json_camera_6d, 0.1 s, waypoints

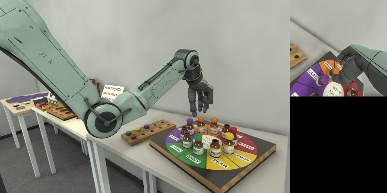R 238 62 711, 9 97 24, 71 -23 66, 48, tips 19 22 149, 31 89 150, 8 89 150, -13 50 76. Base. Camera 384, -8 -97 -24
{"arm": {"position": [0.238, 0.062, 0.711], "rotation": [-0.695, -0.114, 0.710, 0.714, -0.229, 0.661], "gripper": 0.048, "thumb": [0.019, 0.022, 0.149], "index": [0.031, 0.089, 0.150], "middle": [0.008, 0.089, 0.150], "ring": [-0.013, 0.050, 0.076]}, "base": [0.000, 0.000, 0.000]}

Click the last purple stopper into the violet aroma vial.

{"arm": {"position": [0.199, 0.056, 0.726], "rotation": [-0.692, -0.116, 0.712, 0.717, -0.229, 0.659], "gripper": 0.049, "thumb": [0.019, 0.022, 0.149], "index": [0.031, 0.089, 0.150], "middle": [0.008, 0.089, 0.150], "ring": [-0.013, 0.049, 0.079]}, "base": [0.000, 0.000, 0.000]}
